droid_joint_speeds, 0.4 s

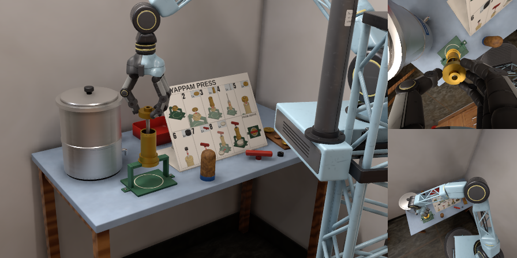R joints -23 45 50 102 -43 54 -160, 413 561 265, 0 -1 -100, -32 -95 1, 51, tips 0 -34 175, 30 25 176, 0 40 179, -30 27 177. Torso joints 561. Camera -955 686 768, 90 -18 -38, -19 -98 3

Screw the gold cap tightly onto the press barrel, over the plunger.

[-0.01, 0.03, -0.02, 0.01, -0.03, -0.03, 0.02, 0.76, 0.000, 0.000, 0.000, 0.000, 0.000, 0.000, 0.000, 0.000, 0.000, 0.000, 0.000, 0.000, 0.000]
